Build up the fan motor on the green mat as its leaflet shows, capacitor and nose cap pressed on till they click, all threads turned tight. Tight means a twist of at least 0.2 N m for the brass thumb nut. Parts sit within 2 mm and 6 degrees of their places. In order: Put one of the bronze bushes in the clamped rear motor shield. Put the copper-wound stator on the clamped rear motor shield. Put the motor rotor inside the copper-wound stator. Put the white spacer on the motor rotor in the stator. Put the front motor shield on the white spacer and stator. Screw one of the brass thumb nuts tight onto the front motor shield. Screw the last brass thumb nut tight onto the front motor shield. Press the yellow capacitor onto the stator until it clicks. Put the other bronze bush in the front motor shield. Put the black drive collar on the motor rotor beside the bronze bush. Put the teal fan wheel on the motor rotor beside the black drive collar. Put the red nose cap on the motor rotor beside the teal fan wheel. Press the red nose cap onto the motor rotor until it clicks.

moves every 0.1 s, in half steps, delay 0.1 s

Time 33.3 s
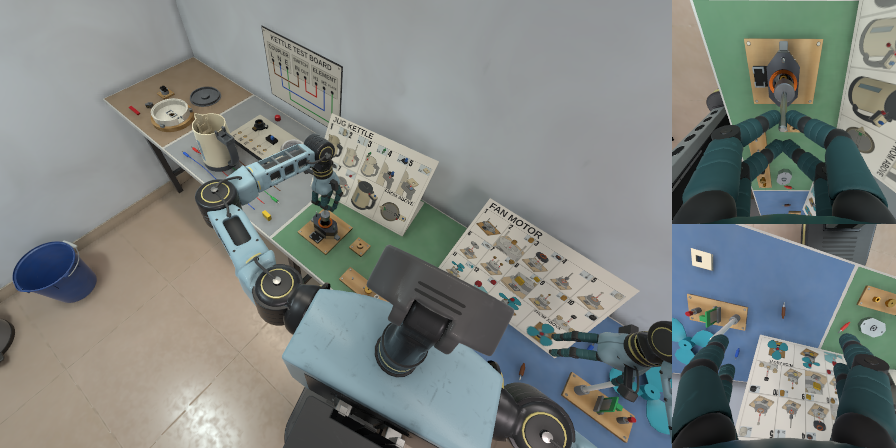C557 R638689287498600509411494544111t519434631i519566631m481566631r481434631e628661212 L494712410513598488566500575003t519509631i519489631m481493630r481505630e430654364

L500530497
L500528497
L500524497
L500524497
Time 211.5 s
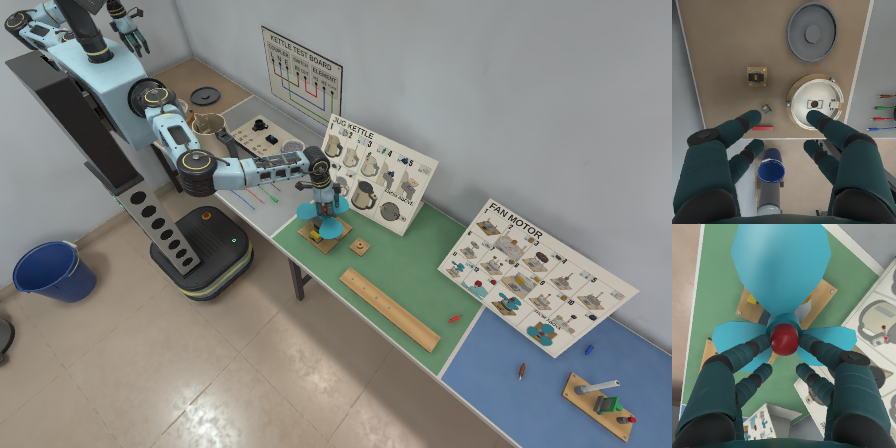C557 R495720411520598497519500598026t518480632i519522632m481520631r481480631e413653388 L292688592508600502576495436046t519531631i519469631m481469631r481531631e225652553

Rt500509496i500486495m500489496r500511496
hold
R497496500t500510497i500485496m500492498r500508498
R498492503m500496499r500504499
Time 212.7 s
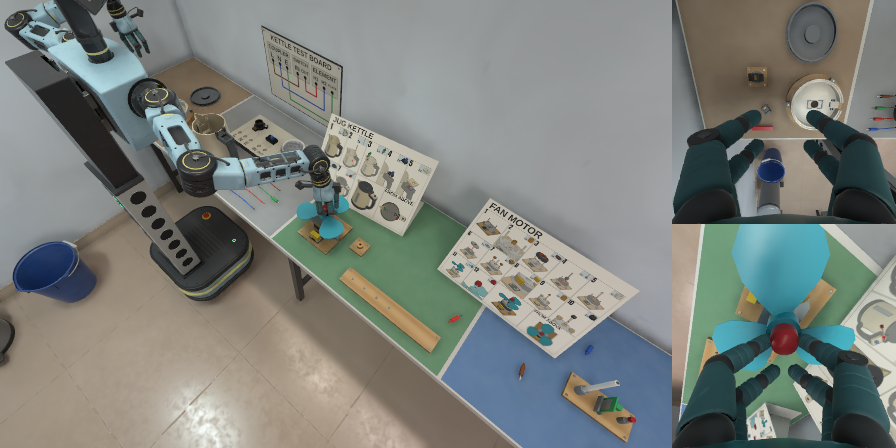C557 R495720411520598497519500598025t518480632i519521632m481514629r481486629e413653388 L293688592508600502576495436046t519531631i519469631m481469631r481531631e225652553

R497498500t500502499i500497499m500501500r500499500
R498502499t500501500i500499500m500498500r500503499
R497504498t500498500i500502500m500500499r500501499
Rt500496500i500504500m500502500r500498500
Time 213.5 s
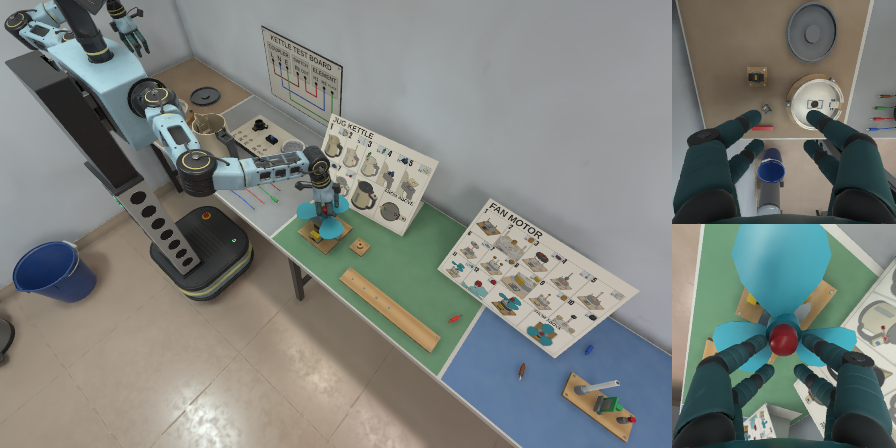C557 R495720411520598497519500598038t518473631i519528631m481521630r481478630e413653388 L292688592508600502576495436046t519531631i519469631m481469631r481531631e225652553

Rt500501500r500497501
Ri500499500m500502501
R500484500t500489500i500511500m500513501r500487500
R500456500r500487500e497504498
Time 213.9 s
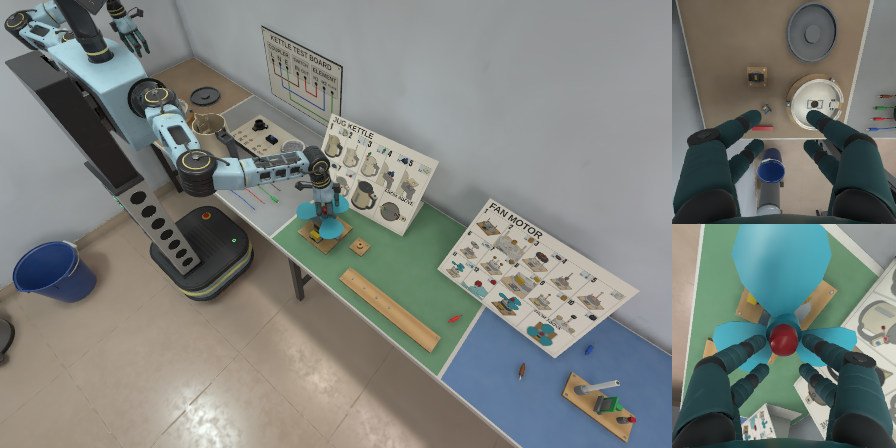C557 R495720411520598497519500598040t518472631i519528631m481527631r481473631e413653388 L292688592508600502576495436046t519531631i519469631m481469631r481531631e225652553

R488430506500502500500t500490500m500511500e486506492
R471418515500504500500
R441416531500508503500
R411420551501512506500
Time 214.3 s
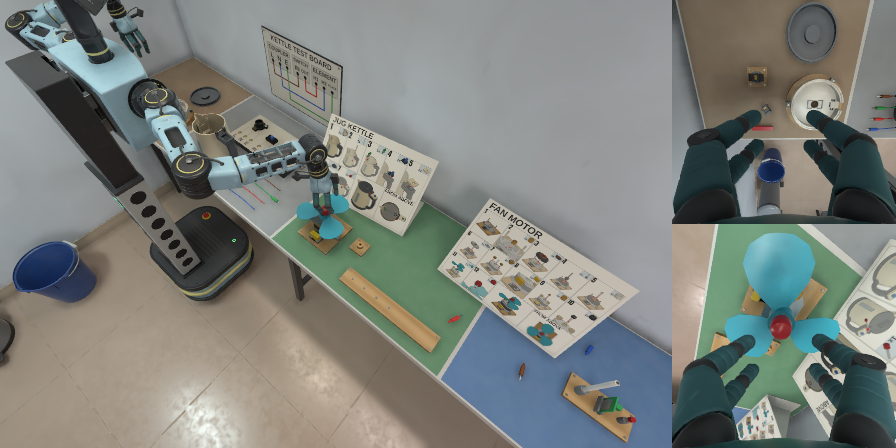C557 R491707414520598496521499598059t518462631i519537631m481538631r481463631e409654386 L293688592508600502576495436046t519531631i519469631m481469631r481531631e225653553

R386424564501514508500
R372432573501516508500e461500483
R370446572501516508500e464506485
R374460570503516510500e471508488
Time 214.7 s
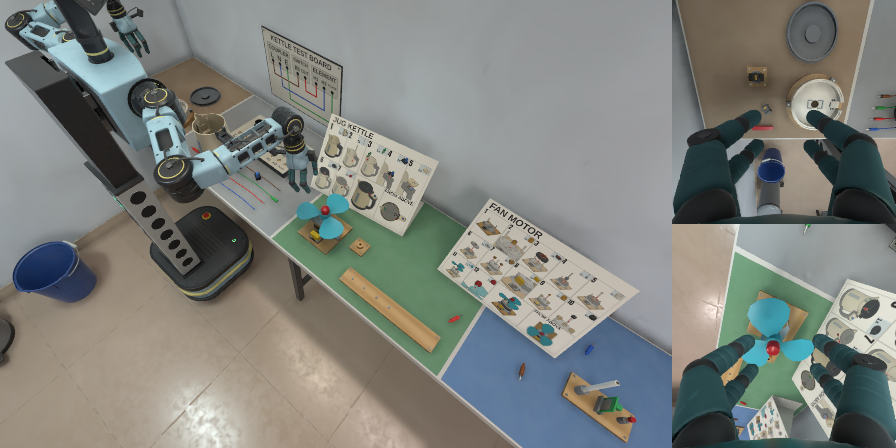C557 R470695426517598495530500595059t518462631i519538631m481538631r481462631e401653382 L292688592508600502576495436046t519531631i519469631m481469631r481531631e225653553

R395480558503514510500e480506493 Le501498498
R423498542501510508500
R453508525502506507500
hold
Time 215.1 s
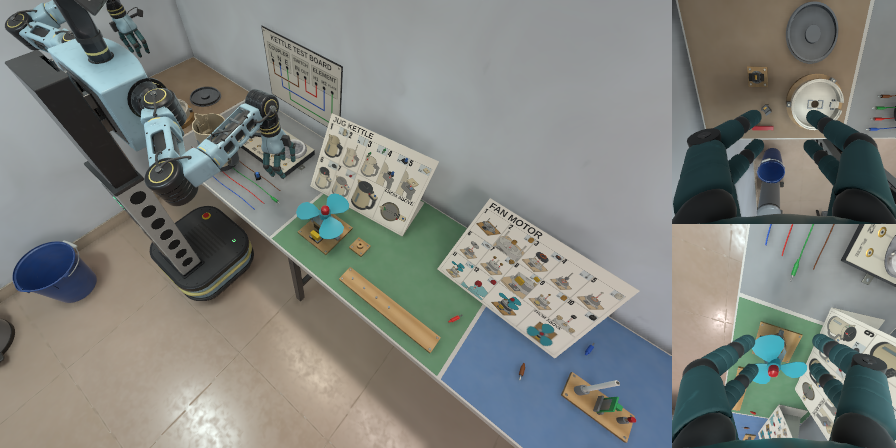C557 R455693434513599495536500593059t518462631i519538631m481538631r481462631e398654381 L292688592508600502576495436046t519531631i519469631m481469631r481531631e225653553

R492504504
hold
hold
hold
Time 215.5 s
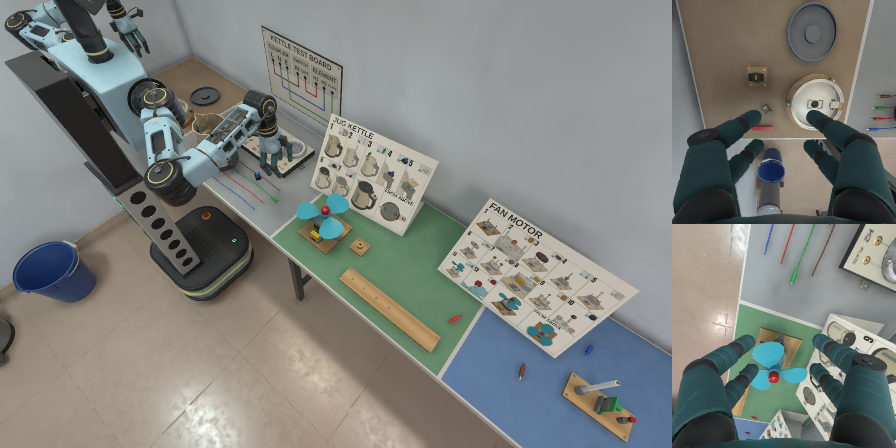C557 R454693434512599496537500593059t518462631i519538631m481538631r481462631e398654381 L292688592508600502576495436046t519531631i519469631m481469631r481531631e225653553

hold
hold
hold
hold
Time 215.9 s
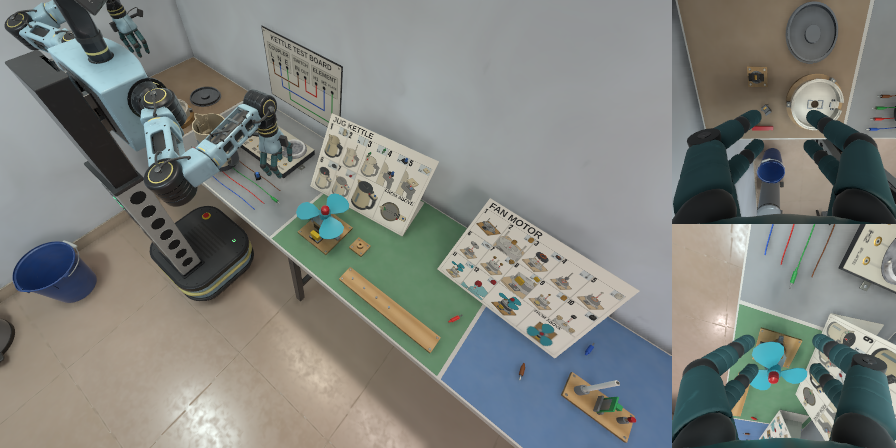C557 R454693435512599496537500593059t518462631i519538631m481538631r481462631e398654381 L292688592508600502576495436046t519531631i519469631m481469631r481531631e225653553

hold
hold
hold
hold
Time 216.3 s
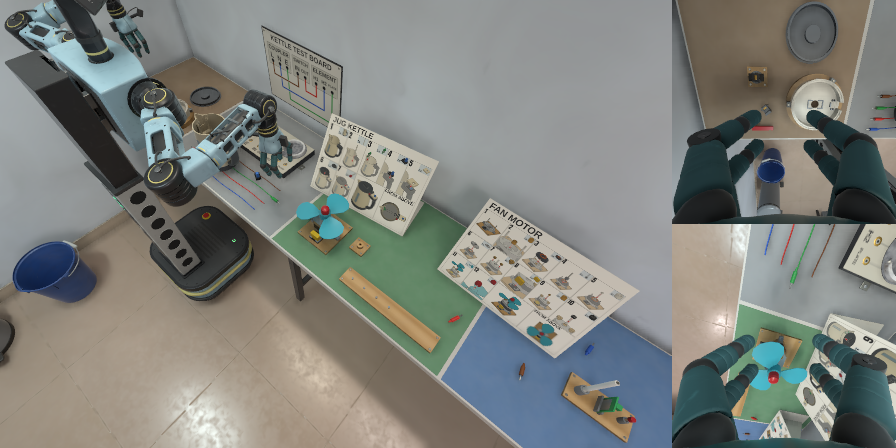C557 R454693435512599496537500593059t518462631i519538631m481538631r481462631e398654381 L292688592508600502576495436046t519531631i519469631m481469631r481531631e225653553

done
